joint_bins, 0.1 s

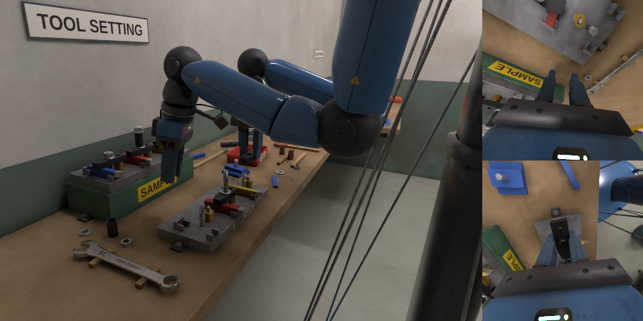R joints -36 2 108 -1 -110 -54, 371 -4 119, 0 -1 -100, -100 0 0, 27. L joints -1 -1 112 -3 -101 20, 455 218 122, 16 5 -99, -33 94 0, 29. Torso joints 826. Base. Camera 46 718 375, 41 -85 -33, -90 -44 3

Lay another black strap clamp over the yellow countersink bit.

125 130 121 128 133 132 50 137 134 116 126 138 127 79 128 128 128 128
